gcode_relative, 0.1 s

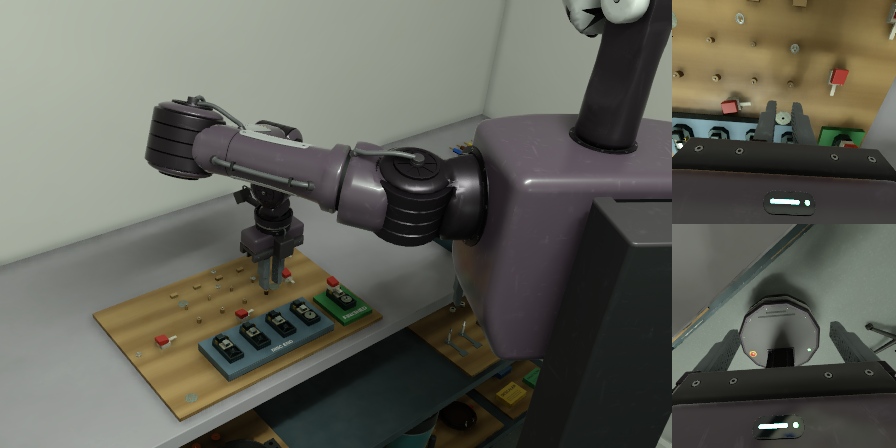R 369 -58 41, 0 0 -100, 0 -100 0, 110. L 419 359 60, 1 0 -100, 53 -85 0, 18. Base. Camera -682 472 888, 83 -17 -53, -15 -99 8

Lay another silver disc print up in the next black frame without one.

T2 G91 G1 X-25.0 Y-3.7 Z0.1 A0.0 B0.0 C0.0 S16.0
